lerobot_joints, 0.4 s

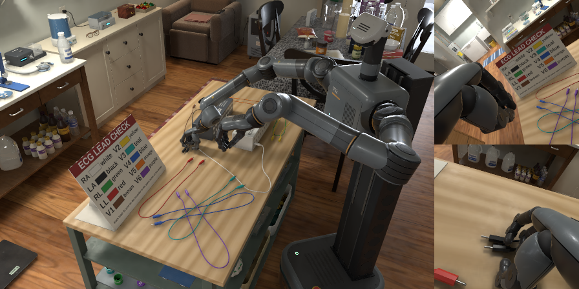R joints 51 68 -78 62 -117 34 -93, 642 -441 10, 19 26 -95, 59 -80 -11, 11, tips 17 27 108, 26 65 109, 6 44 75, -13 40 66. L joints 76 78 -54 116 82 -56 30, 616 140 425, 16 -10 -98, -84 52 -19, 0, tips 16 -42 122, 24 -52 125, 6 -51 124, -13 -52 121. Torso joints 702. Base. Camera 905 1117 1129, -21 -80 -57, -97 25 0
{"right_j1.pos": 51.4, "right_j2.pos": 67.8, "right_j3.pos": -78.2, "right_j4.pos": 62.2, "right_j5.pos": -116.5, "right_j6.pos": 33.9, "right_j7.pos": -93.2, "right_grip.pos": 12, "right_thumb_x.pos": 17.2, "right_thumb_y.pos": 26.8, "right_thumb_z.pos": 107.7, "right_index_x.pos": 25.6, "right_index_y.pos": 65.1, "right_index_z.pos": 108.5, "right_middle_x.pos": 5.6, "right_middle_y.pos": 43.6, "right_middle_z.pos": 74.8, "right_ring_x.pos": -13.1, "right_ring_y.pos": 40.4, "right_ring_z.pos": 66.5, "left_j1.pos": 75.8, "left_j2.pos": 78.2, "left_j3.pos": -54.4, "left_j4.pos": 115.7, "left_j5.pos": 82.3, "left_j6.pos": -56.4, "left_j7.pos": 29.6, "left_grip.pos": 0, "left_thumb_x.pos": 16.2, "left_thumb_y.pos": -41.7, "left_thumb_z.pos": 121.8, "left_index_x.pos": 23.9, "left_index_y.pos": -52.3, "left_index_z.pos": 124.6, "left_middle_x.pos": 5.6, "left_middle_y.pos": -50.6, "left_middle_z.pos": 124.4, "left_ring_x.pos": -13.0, "left_ring_y.pos": -51.5, "left_ring_z.pos": 121.0, "t1.pos": 701.8, "forward.pos": 0.0, "left.pos": 0.0, "turn_left.pos": 0.0}

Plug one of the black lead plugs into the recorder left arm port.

{"right_j1.pos": 51.1, "right_j2.pos": 68.2, "right_j3.pos": -78.5, "right_j4.pos": 64.0, "right_j5.pos": -118.5, "right_j6.pos": 34.1, "right_j7.pos": -90.7, "right_grip.pos": 12, "right_thumb_x.pos": 17.3, "right_thumb_y.pos": 26.7, "right_thumb_z.pos": 107.7, "right_index_x.pos": 25.5, "right_index_y.pos": 65.2, "right_index_z.pos": 108.5, "right_middle_x.pos": 5.6, "right_middle_y.pos": 43.7, "right_middle_z.pos": 74.9, "right_ring_x.pos": -13.2, "right_ring_y.pos": 40.7, "right_ring_z.pos": 66.5, "left_j1.pos": 75.8, "left_j2.pos": 78.0, "left_j3.pos": -54.4, "left_j4.pos": 115.6, "left_j5.pos": 82.2, "left_j6.pos": -56.5, "left_j7.pos": 29.6, "left_grip.pos": 0, "left_thumb_x.pos": 16.2, "left_thumb_y.pos": -42.0, "left_thumb_z.pos": 121.4, "left_index_x.pos": 24.0, "left_index_y.pos": -49.9, "left_index_z.pos": 123.9, "left_middle_x.pos": 5.6, "left_middle_y.pos": -50.8, "left_middle_z.pos": 123.8, "left_ring_x.pos": -12.6, "left_ring_y.pos": -51.9, "left_ring_z.pos": 121.1, "t1.pos": 701.8, "forward.pos": 0.0, "left.pos": 0.0, "turn_left.pos": 0.0}
